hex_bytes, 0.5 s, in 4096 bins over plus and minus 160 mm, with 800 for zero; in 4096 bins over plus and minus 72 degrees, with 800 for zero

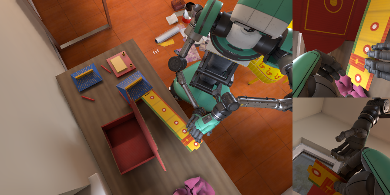R 240 976 159, -62 -19 -76, 21 -98 7, 0, tips 15 41 124, 20 54 125, 5 51 125, -13 49 121, -27 48 110. L 268 891 139, 19 85 -48, 98 -10 19, 37, tips 15 -20 125, 21 -72 125, 4 -72 125, -13 -74 122, -28 -75 109. Base. Camera 1135, 0 94 34, 100 0 0

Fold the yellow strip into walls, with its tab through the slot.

88E82D7637BC8684D9FFF800800800800800800800800800800800800800800800870A727C385579C9E2ADB80080280180282E801800835800800824800800800800800800800
